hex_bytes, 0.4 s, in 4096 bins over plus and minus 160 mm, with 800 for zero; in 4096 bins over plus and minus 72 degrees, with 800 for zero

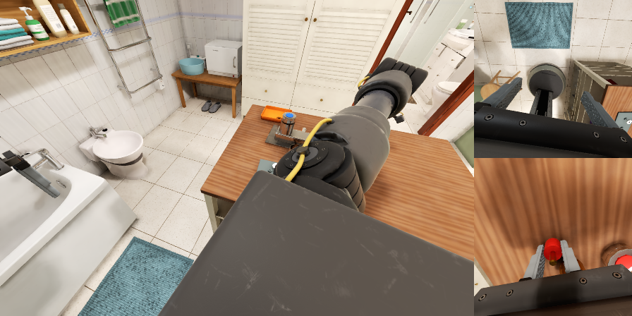R 567 523 635, 0 100 0, -32 0 -95, 29. L -354 258 121, 0 100 0, 52 0 86, 110. Base. Head -59 46. Camera 543, 0 72 70, 100 0 0

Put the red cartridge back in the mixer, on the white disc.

7E381D660800800800FFF800800800800800800000800800800800800
